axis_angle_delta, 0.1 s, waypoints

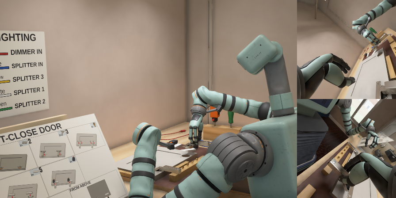R 511 -120 98, -6 -2 -100, -22 98 -1, 13, tips 12 25 104, 17 50 106, 4 50 105. L 515 130 135, 45 -41 -79, -58 54 -61, 22, tips 13 -22 104, 18 -56 105, 4 -57 106. Base. Camera -410 971 490, 74 -66 -15, -67 -74 -2

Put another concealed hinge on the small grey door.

right position: -0.4 2.3 -1.0; rotation: 0.94 0.29 -0.18 0.4; gripper: 0.0; thumb: 0.2 1.8 -0.5; index: 0.0 -1.2 -0.4; middle: 0.0 -0.5 -0.2
left position: 0.0 0.0 0.0; rotation: -0.41 -0.90 0.12 0.1; thumb: 0.0 0.0 0.0; index: 0.0 0.0 0.0; middle: 0.0 0.0 0.0
base: 0.0 0.1 0.0
